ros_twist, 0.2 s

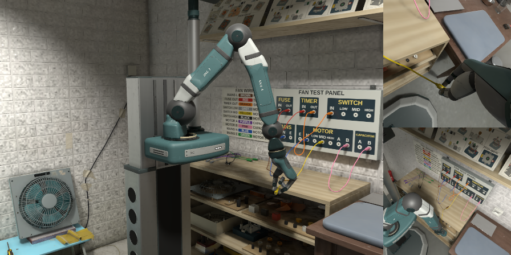R 335 245 41, -42 -6 -90, 85 31 -42, 0, tips 15 35 125, 17 55 125, 6 45 63. Base. Camera 1079 -827 457, -75 65 -14, 65 76 -1

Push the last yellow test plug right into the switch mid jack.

twist: {linear: {x: 0.046, y: 0.018, z: 0.000}, angular: {x: -0.12, y: -0.02, z: 0.45}}
gripper: {position: 0.000}
thumb: {thumb_x: 0.000, thumb_y: 0.000, thumb_z: 0.000}
index: {index_x: 0.000, index_y: 0.000, index_z: 0.000}
middle: {middle_x: 0.000, middle_y: 0.000, middle_z: 0.000}
cmd_vel: {linear: {x: 0.000, y: 0.000}, angular: {z: 0.00}}
